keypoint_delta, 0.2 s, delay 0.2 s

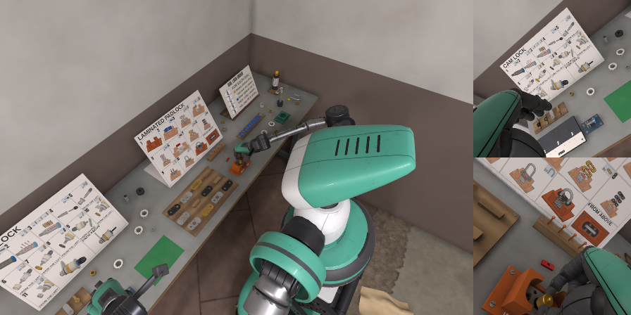R 18 1080 874, -2 100 2, -82 -3 57, 3, tips 15 34 125, 15 60 126, 7 44 67, -10 41 60, -22 40 54. L -275 746 157, 0 100 0, 82 0 -57, 96, tips 15 12 123, 21 -106 124, 4 -106 125, -13 -107 122, -28 -104 102. Base. Camera 1127, 0 77 64, 100 0 0

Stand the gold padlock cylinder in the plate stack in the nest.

R500506499496500504504500499t501509497i501491498m500500500r500500501l501500500 L500500500 B500500500
